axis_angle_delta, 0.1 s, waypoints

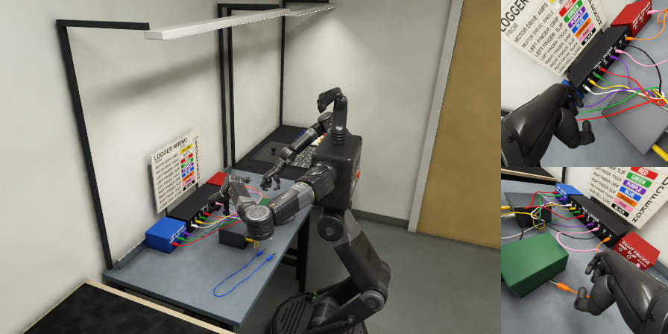R 361 -195 906, -15 27 -95, 87 49 0, 16, tips 17 25 106, 17 69 108, 6 43 74, -10 40 66, -21 39 60. L 444 243 999, 0 0 -100, -94 35 0, 17, tips 16 -25 106, 17 -69 107, 6 -44 75, -10 -40 66, -22 -39 60. Base. Camera -269 1595 1947, 35 -83 -43, -92 -38 -1

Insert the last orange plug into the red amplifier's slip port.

right position: 0.1 0.0 0.0; rotation: -0.10 0.62 -0.78 1.1; middle: 0.0 0.0 0.0; ring: 0.0 0.0 0.0; little: 0.0 0.0 0.0
left position: 0.0 0.0 0.0; rotation: 0.98 0.21 -0.02 0.1; gripper: 1.6; thumb: 0.0 -0.1 0.0; index: 0.0 0.1 0.0; middle: 0.0 0.0 0.0; ring: 0.0 0.0 0.0; little: 0.0 0.0 0.0
base: 0.0 0.1 0.0
